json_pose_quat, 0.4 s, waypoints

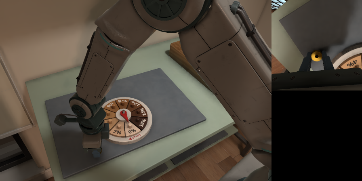R 474 203 30, 0 -1 -100, 84 -54 1, 27. Base. Camera 110 333 639, 58 -44 -69, -59 -81 3
{"arm": {"position": [0.474, 0.203, 0.030], "rotation": [0.003, 0.878, 0.479, 0.000], "gripper": 0.027}, "base": [0.000, 0.000, 0.000]}

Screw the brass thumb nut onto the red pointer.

{"arm": {"position": [0.474, 0.202, 0.045], "rotation": [0.003, 0.876, 0.483, 0.000], "gripper": 0.017}}
